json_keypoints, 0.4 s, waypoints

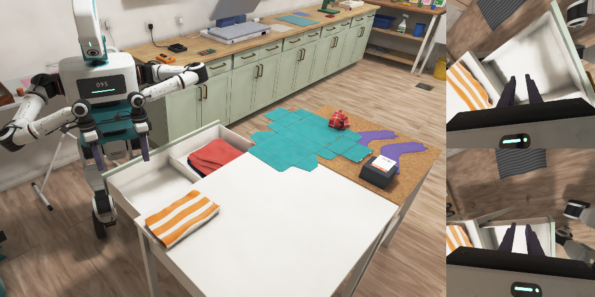R 427 -78 250, 23 6 -97, -97 -7 -23, 27. L 430 113 250, 24 0 -97, -97 1 -24, 27. Base. Camera 1558 -18 1099, -74 33 -59, 39 92 3
{"right": {"points": [399.7, -85.7, 366.6, 450.0, -76.5, 255.5, 404.4, -80.0, 244.5]}, "left": {"points": [401.6, 113.8, 366.4, 407.1, 113.7, 244.2, 452.7, 113.0, 255.3]}, "base": [0.0, 0.0, 0.000]}

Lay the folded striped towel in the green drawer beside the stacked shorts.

{"right": {"points": [398.7, -86.9, 366.8, 449.3, -77.5, 255.8, 403.8, -81.0, 244.7]}, "left": {"points": [401.2, 113.5, 366.6, 406.8, 113.6, 244.5, 452.4, 112.9, 255.6]}, "base": [19.0, 1.5, 0.191]}
